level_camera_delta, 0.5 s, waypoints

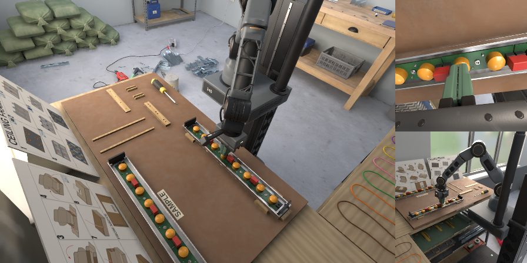R 155 613 526, 0 100 0, -64 0 77, 0. Base. Camera 680, 6 71 70, 100 -9 0

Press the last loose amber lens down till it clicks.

R546435537499499500554 B500500500
